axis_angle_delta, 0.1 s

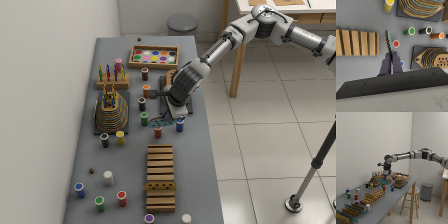R 863 -15 148, 28 -22 -93, 25 -92 30, 6. Base. Camera 889 808 1032, -3 -69 -72, -100 4 0

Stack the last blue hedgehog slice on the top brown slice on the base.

position: -0.9 -3.4 0.2; rotation: -0.56 -0.52 0.64 10.1; gripper: 0.4
base: 0.0 0.0 0.0
